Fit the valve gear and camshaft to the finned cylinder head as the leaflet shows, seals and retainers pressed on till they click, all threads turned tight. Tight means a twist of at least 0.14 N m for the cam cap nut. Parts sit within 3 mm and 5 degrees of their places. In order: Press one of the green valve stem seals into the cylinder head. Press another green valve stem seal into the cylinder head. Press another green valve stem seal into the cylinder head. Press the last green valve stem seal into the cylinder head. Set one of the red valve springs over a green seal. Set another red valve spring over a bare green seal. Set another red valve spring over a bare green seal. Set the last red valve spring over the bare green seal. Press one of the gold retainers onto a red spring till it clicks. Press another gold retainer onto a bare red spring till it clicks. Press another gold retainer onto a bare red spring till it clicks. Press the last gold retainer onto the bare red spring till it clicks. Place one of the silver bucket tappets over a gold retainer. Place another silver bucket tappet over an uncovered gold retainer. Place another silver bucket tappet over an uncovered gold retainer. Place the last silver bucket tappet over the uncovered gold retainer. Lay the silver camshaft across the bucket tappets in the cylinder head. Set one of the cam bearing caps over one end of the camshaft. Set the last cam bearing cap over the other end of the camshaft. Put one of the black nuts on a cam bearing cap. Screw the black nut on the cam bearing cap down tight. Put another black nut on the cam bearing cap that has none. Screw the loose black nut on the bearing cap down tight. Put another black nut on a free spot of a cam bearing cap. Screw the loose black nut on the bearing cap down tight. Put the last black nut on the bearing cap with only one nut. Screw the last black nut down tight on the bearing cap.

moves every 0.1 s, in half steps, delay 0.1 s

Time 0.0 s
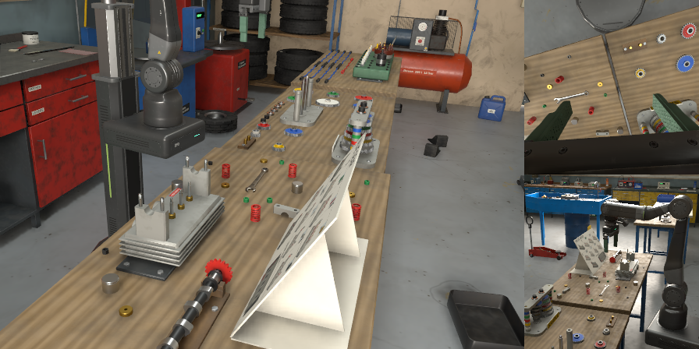C523 R497552634500600500545500589110e418485682

hold
B501496501
B502486503
B504472506
B505458509
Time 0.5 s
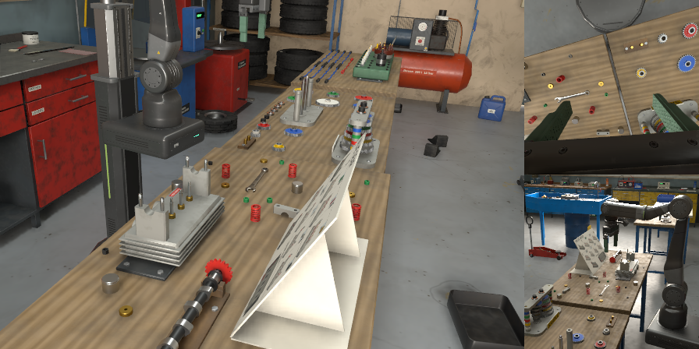C523 R496552631500600500544500590110e417485677

B507448512
B508441513
R500500500 B509438514
B509439514
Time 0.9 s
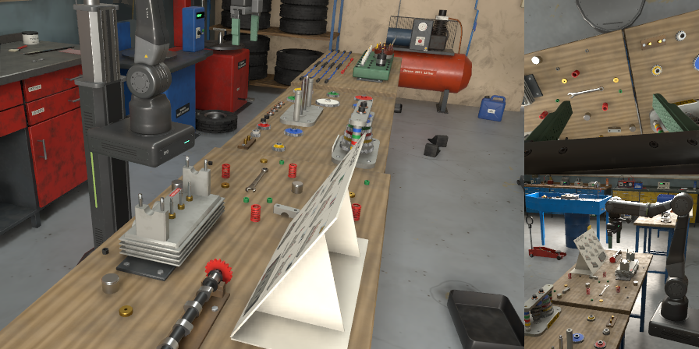C523 R491552613500600500541500591110e411485661

B508443513
B507451511
B506461509
B504474506
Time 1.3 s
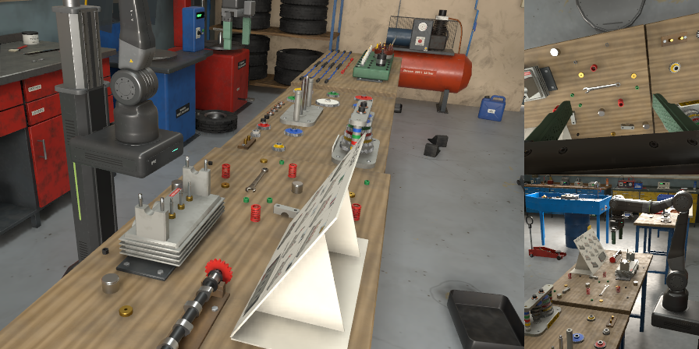C523 R486552592500600500537500593110e404485634

B502487503
B502493501
B504488502
B508477504
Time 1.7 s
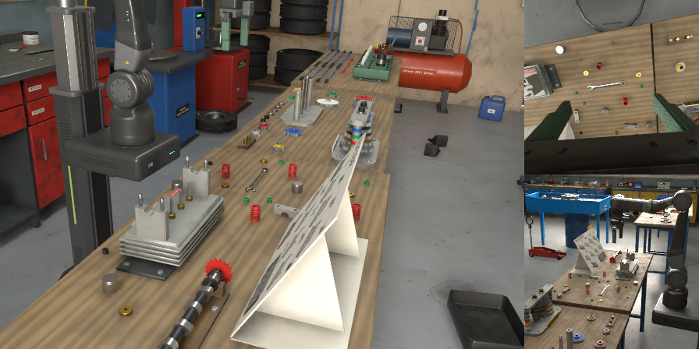C523 R486552590500600500537500593110e403485630

B512465506
B516455507
B519448508
B521443509
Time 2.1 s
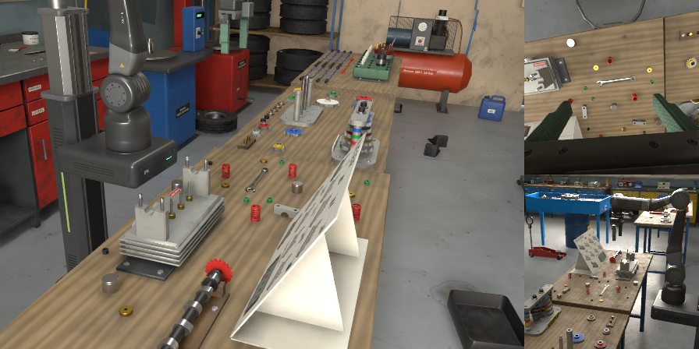C523 R486552572500600500535500594110e402485611

B523439510
B523437510
B523437510
B522439510
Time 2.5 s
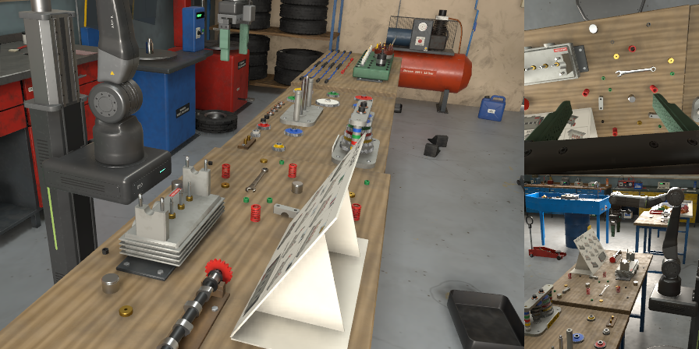C523 R487552549500600500533500595110e403485590

B521443510
B519449509
B516456507
B513465505
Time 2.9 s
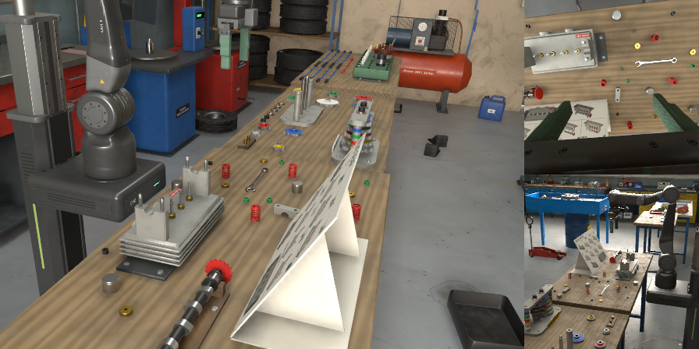C523 R489552527500600500530500595110e403485564

B509475504
B505487502
hold
hold
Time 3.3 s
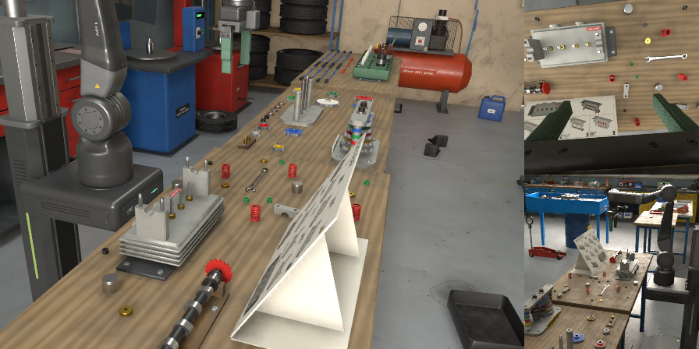C523 R490552518500600500529500596110e404485552

hold
hold
hold
hold
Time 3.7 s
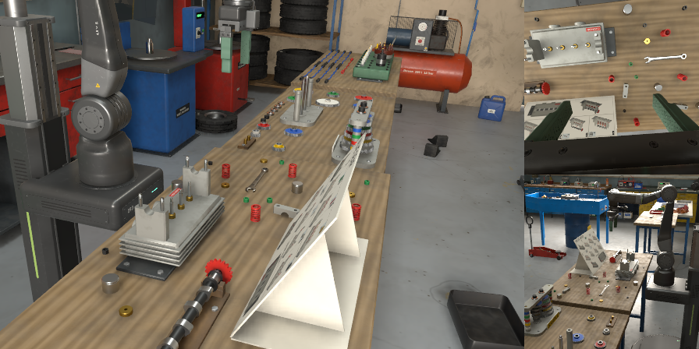C523 R490552519500600500529500596110e404485553

hold
R502516506500510500460
R504538510500524500460
R506564516500538500460
R509580522500548500500
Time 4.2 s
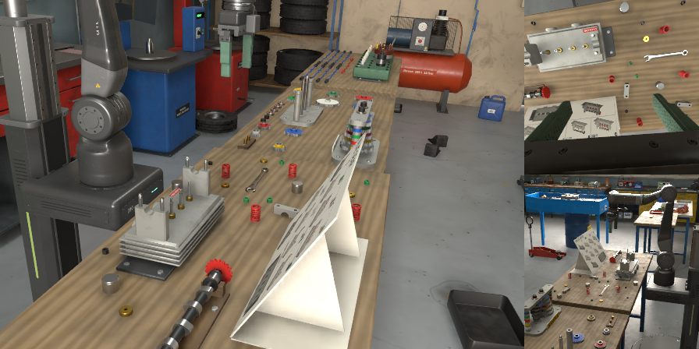C523 R490557520500600500540500592110e405485552

R511592526500556500500
R511598526500560498460
R511602526500562498461
R511600528500562500500
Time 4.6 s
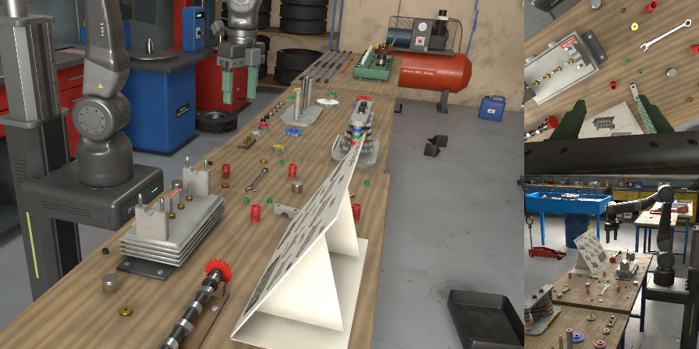C523 R492575524500600500570500572070e410485552

R513600528500562500500
R513600526500562498500
R511600526500562498500
R511600526500560500500
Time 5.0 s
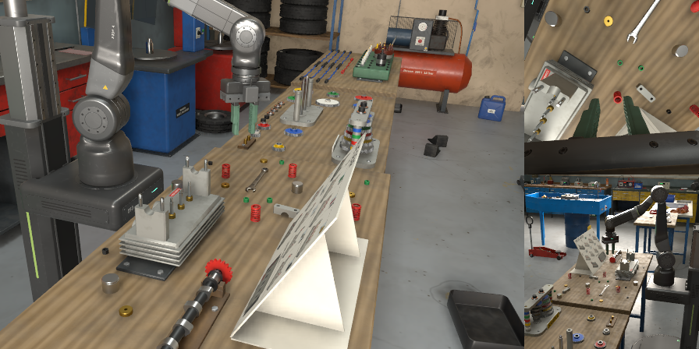C523 R495597530500600500594500533032e421487552

R511600526500560500500
R511598526500560498500
R509588522500552498500
R506574516500538498500
